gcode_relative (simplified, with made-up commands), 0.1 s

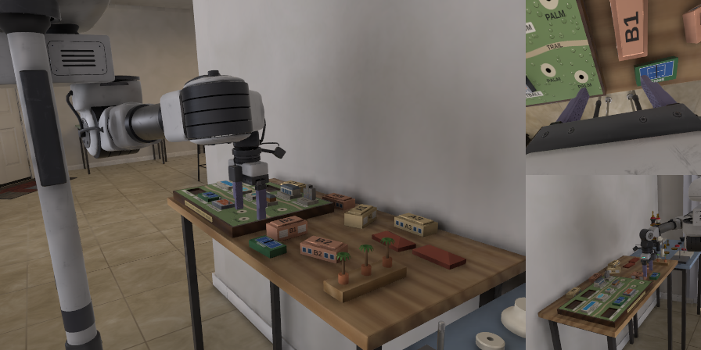R 525 -49 894, 0 1 -100, 4 -100 -1, 93. Base. Camera 97 -851 1178, 49 84 -21, 86 -51 -5

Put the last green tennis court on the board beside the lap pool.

G91 G1 X-2.0 Y-21.7 Z-6.1 A-0.3 B-0.2 C0.4 S92.8
